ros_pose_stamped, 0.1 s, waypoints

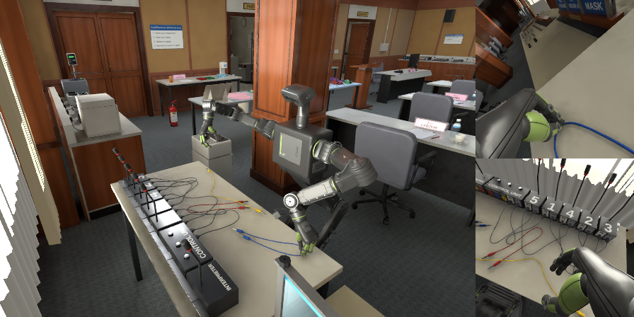R 382 -341 1078, -34 36 -87, 93 0 -37, 44, tips 15 17 124, 24 76 125, 7 77 125, -10 41 66, -21 39 60. L 384 394 815, 0 -1 -100, -6 -100 1, 0, tips 16 -42 125, 24 -47 125, 8 -48 126, -10 -43 56, -22 -42 51. Base. Camera 1118 976 1642, -52 -75 -40, -82 57 0
right_pose: {position: {x: 0.3824, y: -0.3413, z: 1.0783}, orientation: {x: -0.708, y: -0.657, z: 0.002, w: 0.258}}
right_gripper: {position: 0.0443}
right_thumb: {thumb_x: 0.0150, thumb_y: 0.0172, thumb_z: 0.1242}
right_index: {index_x: 0.0235, index_y: 0.0764, index_z: 0.1255}
right_middle: {middle_x: 0.0065, middle_y: 0.0767, middle_z: 0.1252}
right_ring: {ring_x: -0.0095, ring_y: 0.0406, ring_z: 0.0659}
right_little: {little_x: -0.0213, little_y: 0.0393, little_z: 0.0595}
left_pose: {position: {x: 0.3840, y: 0.3941, z: 0.8155}, orientation: {x: 0.999, y: -0.032, z: -0.002, w: 0.006}}
left_gripper: {position: 0.0000}
left_thumb: {thumb_x: 0.0156, thumb_y: -0.0424, thumb_z: 0.1248}
left_index: {index_x: 0.0239, index_y: -0.0473, index_z: 0.1247}
left_middle: {middle_x: 0.0078, middle_y: -0.0480, middle_z: 0.1259}
left_ring: {ring_x: -0.0100, ring_y: -0.0432, ring_z: 0.0558}
left_little: {little_x: -0.0219, little_y: -0.0417, little_z: 0.0506}
base: {forward: 0.0000, left: 0.0000, turn_left: 0.000}

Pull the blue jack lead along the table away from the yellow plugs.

right_pose: {position: {x: 0.3829, y: -0.3411, z: 1.0783}, orientation: {x: -0.710, y: -0.656, z: 0.003, w: 0.257}}
right_gripper: {position: 0.0448}
right_thumb: {thumb_x: 0.0150, thumb_y: 0.0166, thumb_z: 0.1239}
right_middle: {middle_x: 0.0061, middle_y: 0.0772, middle_z: 0.1251}
right_ring: {ring_x: -0.0095, ring_y: 0.0406, ring_z: 0.0661}
right_little: {little_x: -0.0211, little_y: 0.0393, little_z: 0.0595}
left_pose: {position: {x: 0.3840, y: 0.4051, z: 0.8139}, orientation: {x: 1.000, y: -0.027, z: -0.002, w: -0.002}}
left_thumb: {thumb_x: 0.0170, thumb_y: -0.0606, thumb_z: 0.1176}
left_index: {index_x: 0.0213, index_y: -0.0391, index_z: 0.1210}
left_middle: {middle_x: 0.0055, middle_y: -0.0388, middle_z: 0.1205}
left_ring: {ring_x: -0.0101, ring_y: -0.0435, ring_z: 0.0556}
left_little: {little_x: -0.0216, little_y: -0.0417, little_z: 0.0505}
base: {forward: -0.0004, left: -0.0002, turn_left: 0.000}
